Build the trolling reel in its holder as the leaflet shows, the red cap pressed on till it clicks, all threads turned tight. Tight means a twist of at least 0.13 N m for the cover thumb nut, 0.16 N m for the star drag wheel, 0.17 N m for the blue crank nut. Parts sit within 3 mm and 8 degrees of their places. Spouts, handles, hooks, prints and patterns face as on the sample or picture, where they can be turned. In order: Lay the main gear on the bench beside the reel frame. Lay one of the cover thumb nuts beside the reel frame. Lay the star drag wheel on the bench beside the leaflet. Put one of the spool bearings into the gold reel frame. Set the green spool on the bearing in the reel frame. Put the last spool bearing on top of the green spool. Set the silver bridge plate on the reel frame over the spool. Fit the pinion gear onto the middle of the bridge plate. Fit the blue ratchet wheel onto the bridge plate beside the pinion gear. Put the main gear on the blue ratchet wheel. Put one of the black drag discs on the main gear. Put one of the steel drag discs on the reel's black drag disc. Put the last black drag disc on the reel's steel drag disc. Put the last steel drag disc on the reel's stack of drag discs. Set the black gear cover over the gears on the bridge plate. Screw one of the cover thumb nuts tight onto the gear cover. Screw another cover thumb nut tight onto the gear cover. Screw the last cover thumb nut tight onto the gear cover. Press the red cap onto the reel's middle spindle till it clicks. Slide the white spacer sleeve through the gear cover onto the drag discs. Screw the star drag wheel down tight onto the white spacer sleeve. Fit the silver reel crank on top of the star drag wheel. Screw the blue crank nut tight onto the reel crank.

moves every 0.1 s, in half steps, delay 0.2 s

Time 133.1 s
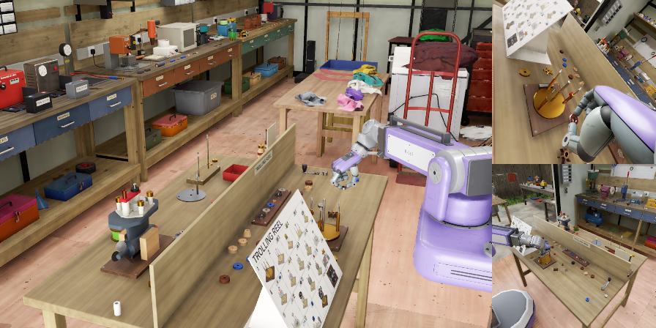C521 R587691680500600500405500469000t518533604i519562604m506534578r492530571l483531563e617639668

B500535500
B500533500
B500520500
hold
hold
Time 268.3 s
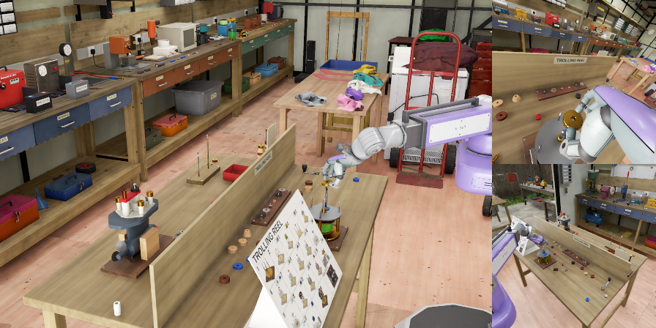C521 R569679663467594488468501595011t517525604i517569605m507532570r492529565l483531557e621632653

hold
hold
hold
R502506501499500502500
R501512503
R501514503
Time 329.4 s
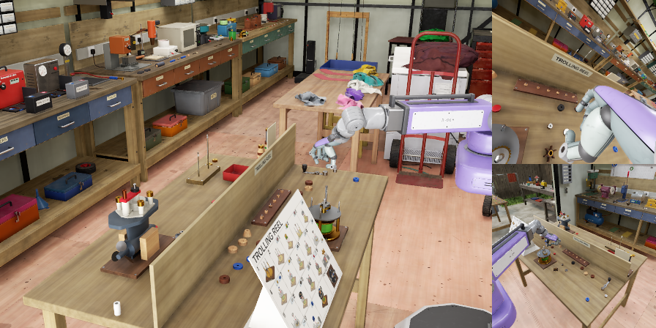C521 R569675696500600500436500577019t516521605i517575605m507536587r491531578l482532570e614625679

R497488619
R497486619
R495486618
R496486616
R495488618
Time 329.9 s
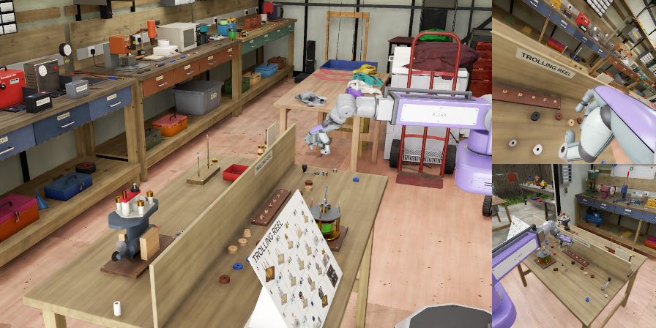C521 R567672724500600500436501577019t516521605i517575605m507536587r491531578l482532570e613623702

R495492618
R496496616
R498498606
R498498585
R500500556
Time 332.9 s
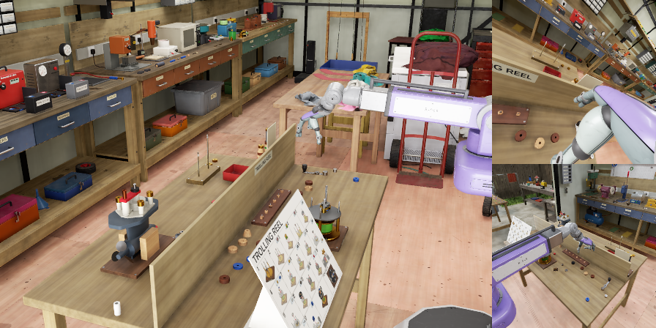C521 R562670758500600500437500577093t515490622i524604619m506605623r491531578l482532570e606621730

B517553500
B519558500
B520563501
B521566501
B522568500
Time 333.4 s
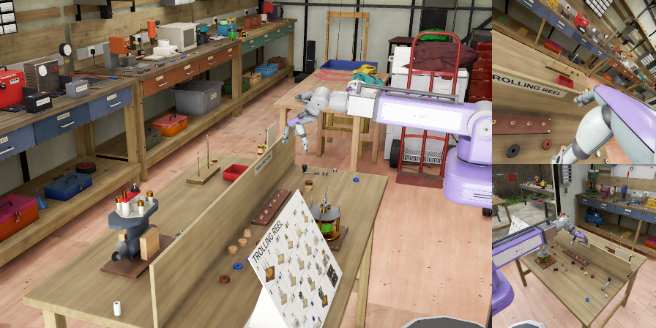C521 R548670740500600500437500577093t515490622i524604619m506605623r491531578l482532570e590621710

B523570500
B523571501
B522570501
B522569501
B521566500
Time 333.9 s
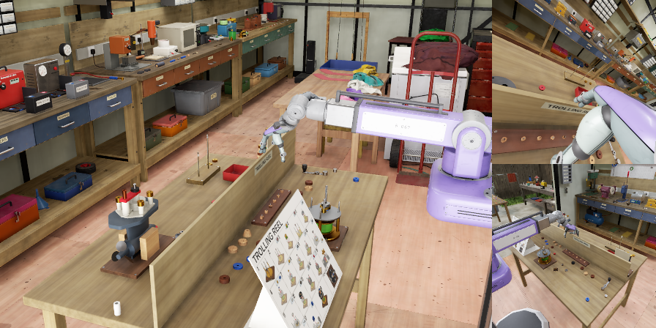C521 R522670708500600500436500577093t515490622i524604619m506605623r491531578l482532570e567621680

B520563500
B518558500
B517553501
B515547501
B513540501
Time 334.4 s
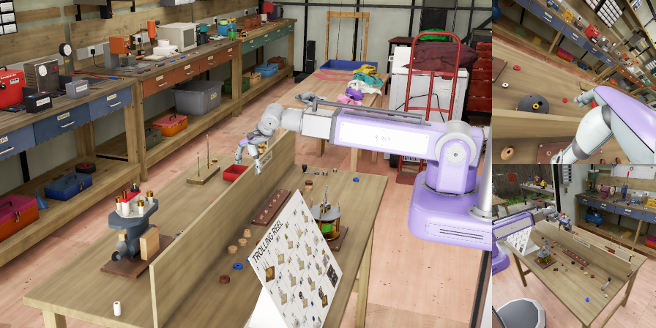C521 R501670680500600500436500577093t515490622i524604619m506605623r491531578l482532570e545621653

B510532500
B508525500
B505516500
B503508500
hold
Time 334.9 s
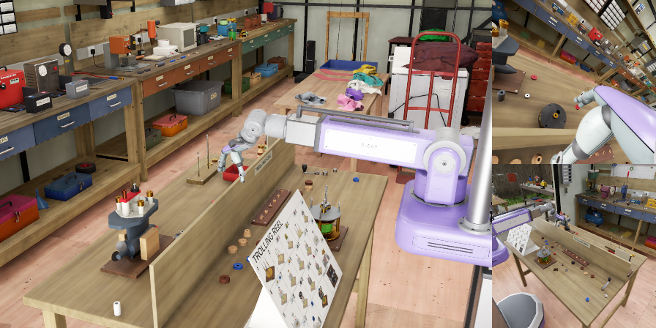C521 R488670663500600500436500577093t515490622i524604619m506605623r491531578l482532570e533621636

hold
hold
hold
R496494514500514500500t500503500i500498501m500497500
R491492530500528500500t500506500i500494502m500494500
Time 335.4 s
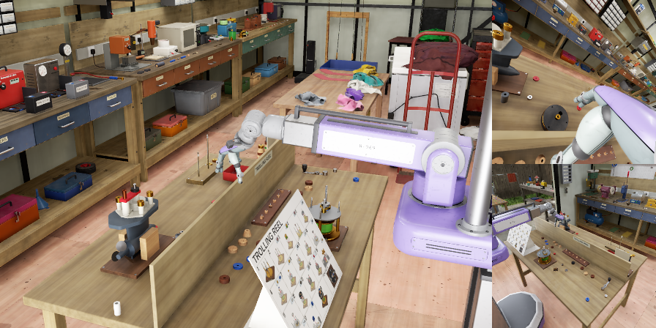C521 R487670662500600500436500577093t515490622i524604619m506605623r491531578l482532570e531621635

R483498539500538500500t500509500i500492503m500491500
R479506539500542500500t500511500i500490503m500489500
R471518536500542500500t500511500i500490502m500489500
R468530534500542500500t500512500i500489502m500489500
R464544532500540500500t500510500i500489501m500489500
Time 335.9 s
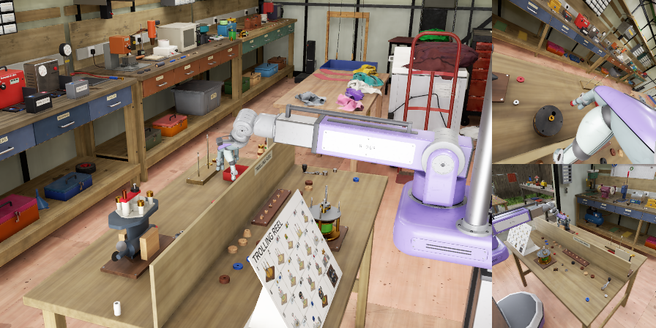C521 R484669667500600500452500588085t515498622i524597621m506598623r491531578l482532570e523621637

R464554529502542501500t500508500i500489500m500489500
R472558530502542501500t500506500i500491500m500488500
R488556532500542500500t500505500i500492500m500489500
R502552532500540500500t500505500i500496500m500495500
R511550525500540500500t500507500i500495500m500496500
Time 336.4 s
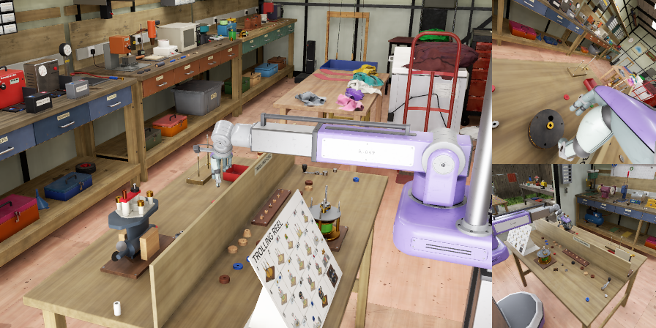C521 R475681676500600500490500599050t515513622i524579623m506579623r491531578l482532570e506630641

R510550518500540500500t500508500i500496500
R508552514500542500500t500500499i500494499m500496499r500500499
R502554513501542498500t500499500i500498500m500499500
R501552510501542498500t499501500
R499548509500538500500t500504500i500499500m500499500
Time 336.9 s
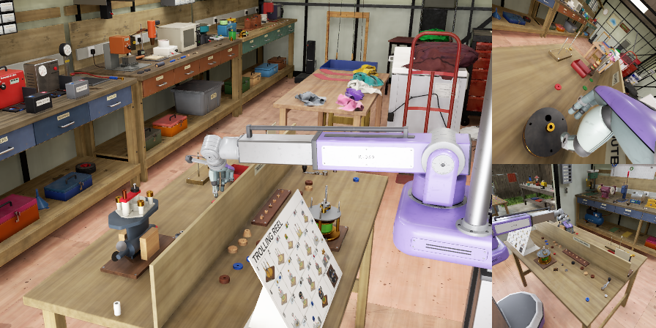C521 R476694682500600500525500597034t515522622i524571623m506571623r491531578l482532570e497642646

R500540507500532500500t500509498i500497499m500497499r500499496l501499498
R501524505500520500500t500502500i500501500m500501500r500499500l500500501
R501508503r500500501
hold
hold
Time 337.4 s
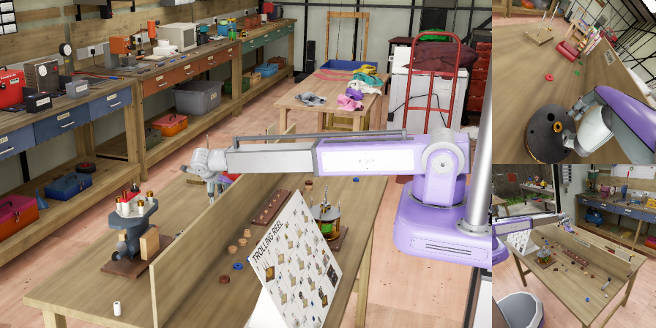C521 R475706684500600501552499586027t515526621i524568623m506569622r491531577l482532569e488652650

R499514502
R498530503497500501500r500500499
R495540504
R498538503
R499532502
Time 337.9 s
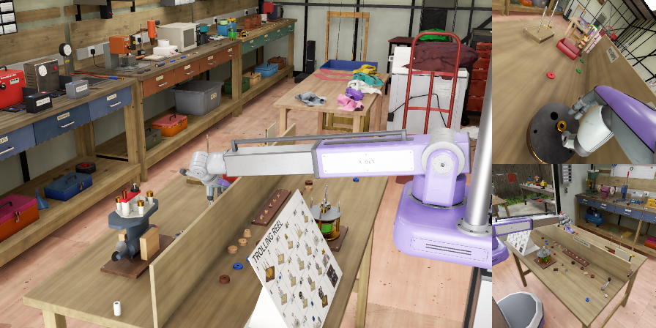C521 R475710684500600500552500585032t515524622i524571623m506571623r491531578l482532570e487654650

R502526501
R502516501
hold
hold
Rt500502500i500497500m500498500
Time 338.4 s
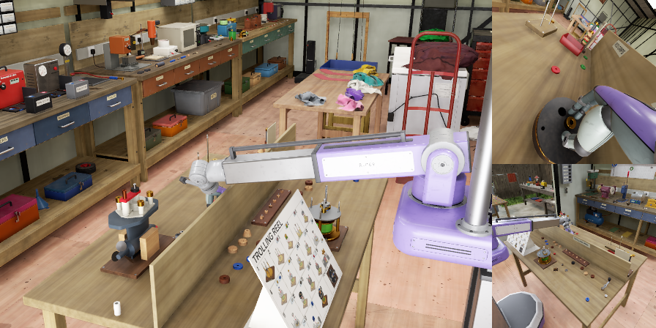C521 R474717685500600499552500585032t515524622i524571623m506571623r491531578l482532570e486661651

Rt500506500i500493500m500495500
Rt500509500i500490499m500491500
Rt500510500i500493499m500490500
Rt500505500i500494499m500495500
Rt500500499i500501500m500499499
Rt501509496i499497499m500496497r500499498l501500499
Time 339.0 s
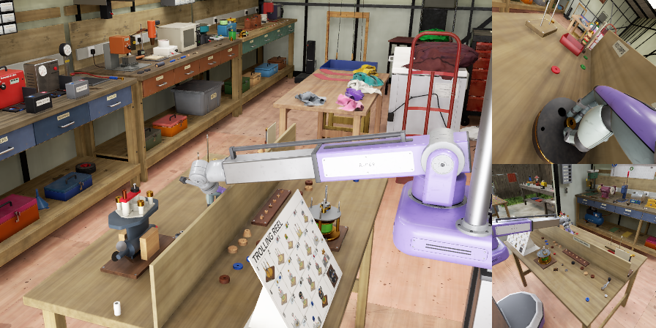C521 R474717685500600499552501585016t515532623i524562623m506563623r491531578l482532570e486661651

Rt502518492i498493498m500491496r500499496l501499496
Rt503523490i498489497m499488495l502499496
Rr500499496l502499496
Rr500499496l502500496
Rt502520492i498489497r500499496l501500496
Rr500499496l501499496
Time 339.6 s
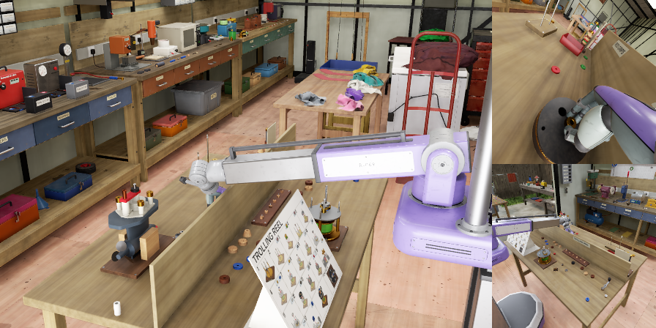C521 R474717685500600499552500585012t515534621i523562622m506562622r492530575l483531566e486661651

Rr500499496l501499496
R503484502
R505460508r500499496l500500497
R507430516
R512408526r500500496
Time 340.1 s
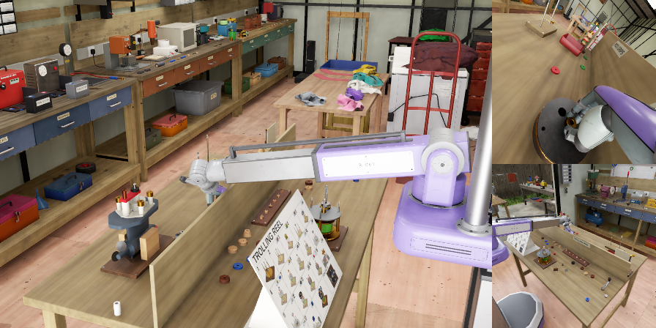C521 R474716685500600499552500585012t515534621i523562622m505561622r492529570l484530560e486661651

R515394533
R518386536
R519384537t501520492r500500497l500501499
R522382541
R525384541
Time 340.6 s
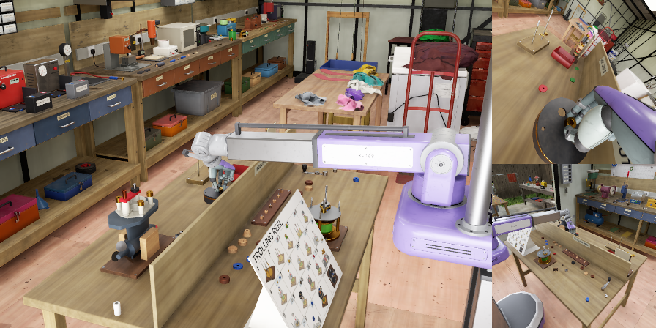C521 R477695691500600499552501585012t515534621i523562622m505561622r492529566l483530557e489642656

R527386540
R544400536
R569422530
R594452522
R612476516
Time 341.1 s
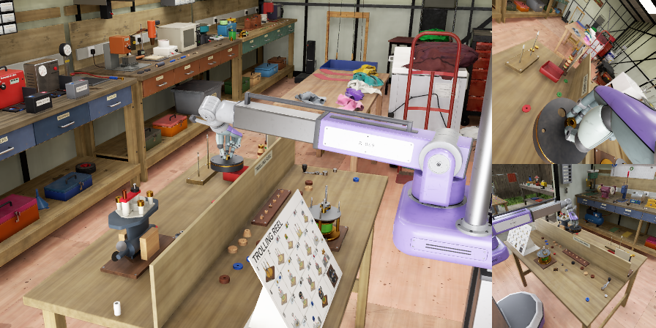C521 R485665701500600499552501585012t514534621i523561622m505561622r492528565l483531556e495618665

R621488512
R624492512
R626494513
R623504516
R612528516
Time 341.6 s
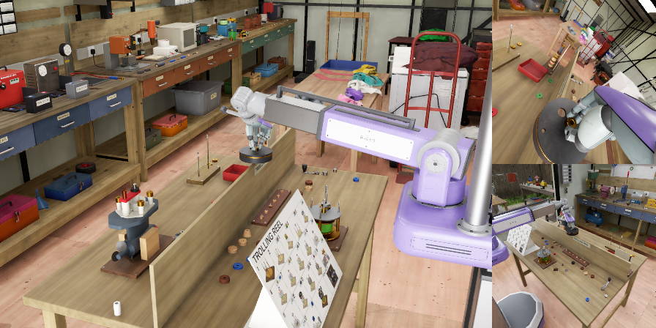C521 R512660705500600499552501585012t514534621i523561622m505561622r492528565l483531556e520612667

R594560519
R566588519
R538606518
R516604517
R503584511
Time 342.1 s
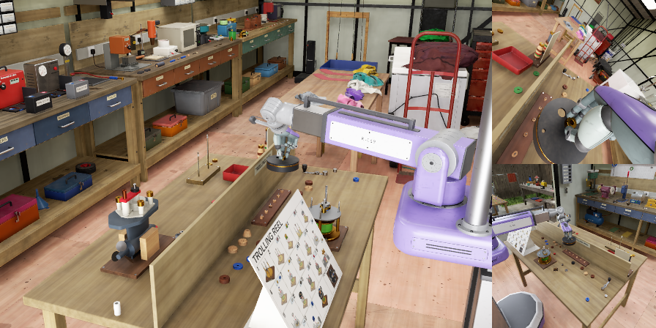C521 R535673709500600499552501585012t514534621i523561622m505562622r492528565l483531556e543621669

R499556506
R499524502
hold
hold
hold
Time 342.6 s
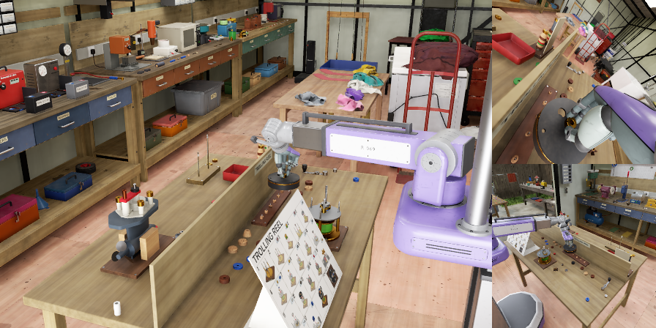C521 R536689711500600499552501585012t514534621i523561622m505562622r492528565l483531556e544637671

hold
B498503500
B493513500
B486527499
B480539498
B477546498
B477546499
